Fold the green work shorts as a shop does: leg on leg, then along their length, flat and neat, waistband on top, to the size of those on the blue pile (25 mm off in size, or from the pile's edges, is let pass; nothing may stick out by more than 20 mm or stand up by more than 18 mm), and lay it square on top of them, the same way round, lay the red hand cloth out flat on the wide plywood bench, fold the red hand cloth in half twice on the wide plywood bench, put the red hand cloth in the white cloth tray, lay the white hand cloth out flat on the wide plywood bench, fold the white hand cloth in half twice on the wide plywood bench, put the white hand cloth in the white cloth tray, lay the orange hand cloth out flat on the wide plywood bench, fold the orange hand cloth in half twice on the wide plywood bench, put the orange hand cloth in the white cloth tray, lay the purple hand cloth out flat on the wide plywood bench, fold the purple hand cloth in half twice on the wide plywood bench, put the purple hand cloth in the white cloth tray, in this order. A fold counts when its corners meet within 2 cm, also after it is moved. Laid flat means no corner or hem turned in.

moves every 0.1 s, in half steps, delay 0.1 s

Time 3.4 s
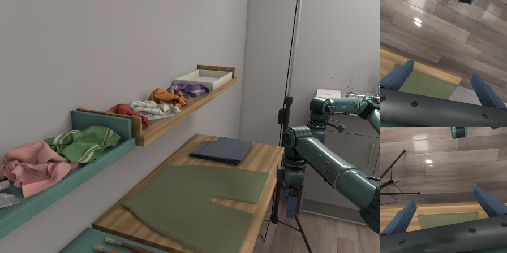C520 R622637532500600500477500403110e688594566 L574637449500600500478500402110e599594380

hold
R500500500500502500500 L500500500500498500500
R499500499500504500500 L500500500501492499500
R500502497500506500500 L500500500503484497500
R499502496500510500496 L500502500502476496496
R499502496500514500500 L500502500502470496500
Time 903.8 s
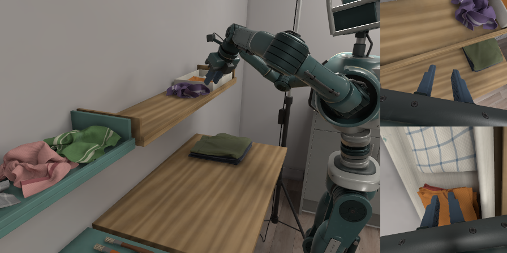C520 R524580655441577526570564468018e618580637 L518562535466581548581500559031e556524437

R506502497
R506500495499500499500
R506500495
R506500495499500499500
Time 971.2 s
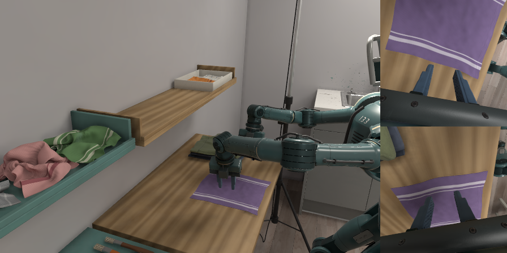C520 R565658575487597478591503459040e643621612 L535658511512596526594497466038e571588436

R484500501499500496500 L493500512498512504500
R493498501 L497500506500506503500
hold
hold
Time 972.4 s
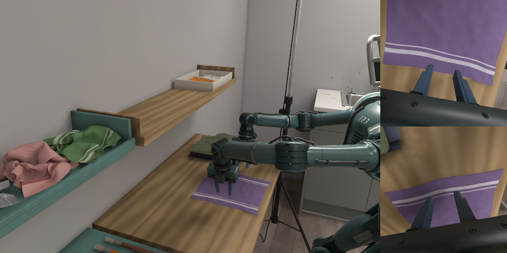C520 R560668573490597476591500459040e638623606 L534668516511596524591500459038e569593443

R496530496 L503530506
R499526496 L501526504
R497522497 L500522503
R499518499 L501518501
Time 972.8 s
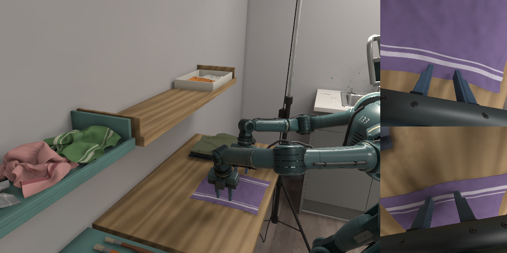C520 R559675572490597476591500459040e637626603 L535674517511596524591500459038e569597445

R499516499 L501514501
R500510500 L500510500
R500504500
L500502500
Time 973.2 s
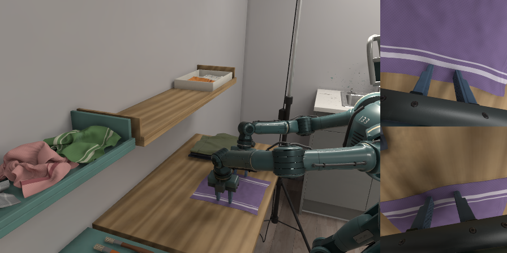C520 R559677572490597477591500459040e637627602 L534677517511596524591500459038e568598446

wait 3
R500502500
R499504499 L501504501
R500506497 L501506501
R500506497 L501506501
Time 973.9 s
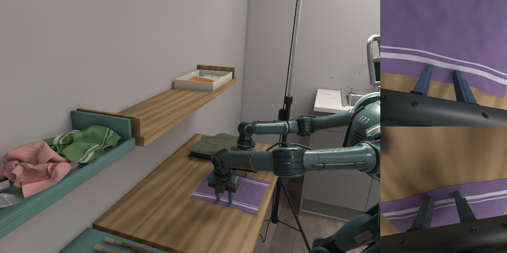C520 R559678572489597477591500459040e637628602 L535678517511596524591500459038e568599446

R500506500500500500493 L499504501499500501493
R500506500
L500502500
R501508499500500500497 L501506501
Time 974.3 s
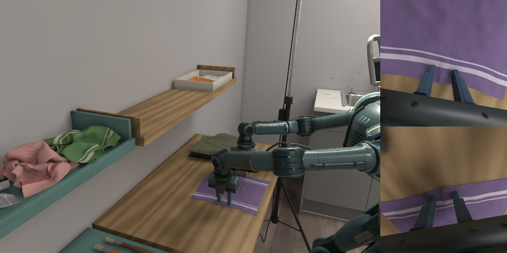C520 R558678572489597477591500459033e637628602 L535679517510597523591500459031e568599447

hold
L501508501
R500508500499500499495 L501508501501500499493
hold
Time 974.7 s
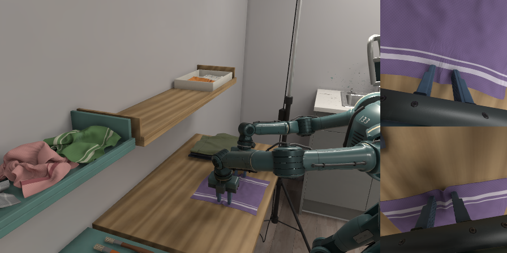C520 R558678572488597477591501459026e637628602 L535679517510597523591500459030e568599447

R500508500500502500497
hold
R500508500500500497496 L499508501500500500493
hold
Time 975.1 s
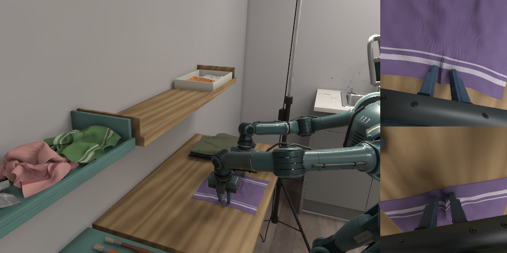C520 R558678572488596476591501458019e638628602 L535679518511596524591500459020e568599446

R500508500500500500497
hold
R501510499500500500497 L500508500500500500495
hold
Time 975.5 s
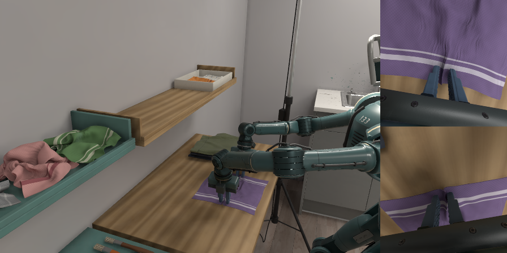C520 R558678571488596477591501458013e637628602 L535679518511596524591500459014e568599447

R501508501500500497497 L499508499499500499497
hold
R500510500500500500495 L500508500500500500495
R500510500500500500495 L500508500499500501495
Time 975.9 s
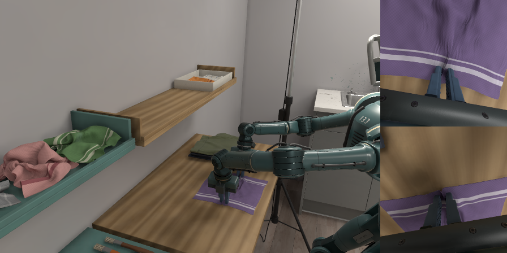C520 R558678571488597477591501458007e637628602 L535679518511596524591500459007e568599447

R501508501
hold
L501510499
hold
L501508499
R500510503
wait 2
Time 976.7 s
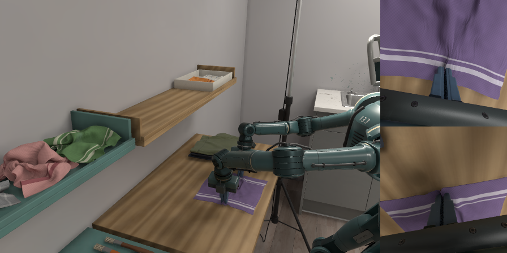C520 R558678571488596476591501458003e638628602 L535679518510597524591501459002e568599447

L501510499
hold
hold
R501508501
hold
hold
R500510503
L501508499
hold
L500510500
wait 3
L501508499
hold
R501508501
L500510500
hold
R500510503
L501508499
hold
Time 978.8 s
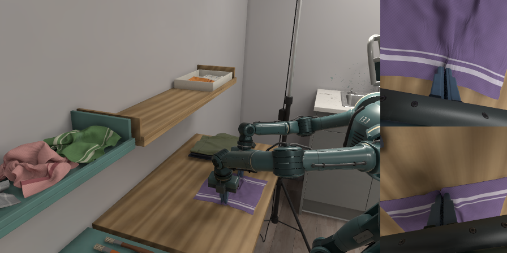C520 R558678571488596476591501458003e638628602 L535679518510597523591500459002e568599447

hold
L500510500
hold
hold
hold
L501508499
hold
L500510500
R500508503
hold
hold
R501510501 L500508500
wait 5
L500510500
hold
hold
L501508499
hold
hold
R501506501 L501506499
R503502500 L501502499
R506492500 L506492497
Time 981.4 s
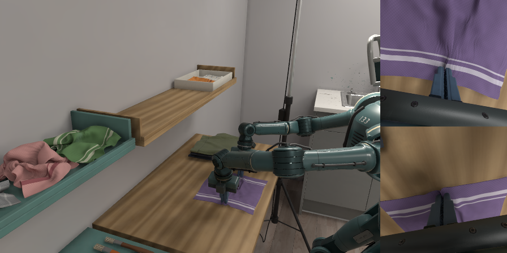C520 R559678571488596476591501458003e638628602 L535679518510597523591500459002e568599447

R507482499500498497500 L509482495501500499500
R509472497 L509472495
R511468495 L511468495
R514464495 L514462495
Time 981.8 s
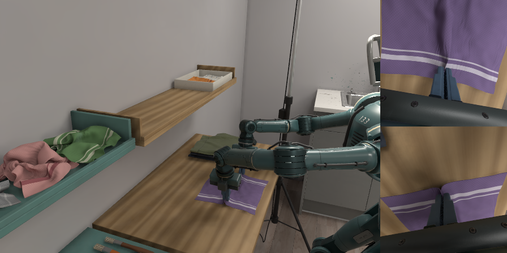C520 R560674571490597476591500459003e638627603 L537674517511596524591500459002e569597444

R514460492 L514460492
R517454492 L517454492
R520450492 L519452491
R523450489 L522450491
